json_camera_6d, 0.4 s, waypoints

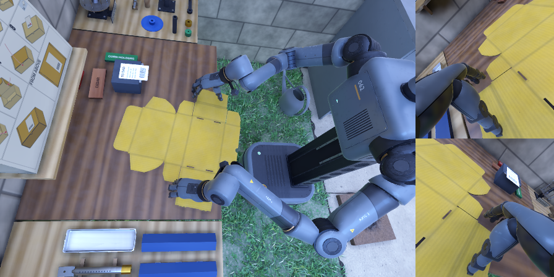R -1 -187 990, -8 41 91, -98 -18 -1, 96, tips 17 -13 122, 29 106 123, 6 107 125, -18 107 121. L -67 187 822, -5 38 92, 98 17 -1, 96, tips 17 13 122, 29 -106 123, 6 -107 124, -18 -107 121. Base. Camera 1636, 16 -38 -91
{"right": {"position": [-0.001, -0.187, 0.990], "rotation": [-0.158, 0.894, -0.419, -0.984, -0.179, -0.009], "gripper": 0.096, "thumb": [0.017, -0.013, 0.122], "index": [0.029, 0.106, 0.123], "middle": [0.006, 0.107, 0.125], "ring": [-0.018, 0.107, 0.121]}, "left": {"position": [-0.067, 0.187, 0.822], "rotation": [0.167, -0.908, 0.385, 0.985, 0.174, -0.015], "gripper": 0.096, "thumb": [0.017, 0.013, 0.122], "index": [0.029, -0.106, 0.123], "middle": [0.006, -0.107, 0.124], "ring": [-0.018, -0.107, 0.121]}, "base": [0.000, 0.000, 0.000]}

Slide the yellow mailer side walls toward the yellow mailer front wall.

{"right": {"position": [-0.006, -0.179, 1.012], "rotation": [-0.154, 0.895, -0.419, -0.985, -0.175, -0.011], "gripper": 0.096, "thumb": [0.017, -0.013, 0.122], "index": [0.029, 0.106, 0.124], "middle": [0.006, 0.107, 0.125], "ring": [-0.018, 0.107, 0.121]}, "left": {"position": [-0.070, 0.195, 0.843], "rotation": [0.167, -0.907, 0.387, 0.984, 0.179, -0.003], "gripper": 0.096, "thumb": [0.017, 0.013, 0.122], "index": [0.029, -0.106, 0.123], "middle": [0.006, -0.107, 0.124], "ring": [-0.018, -0.107, 0.121]}, "base": [0.000, 0.000, 0.000]}
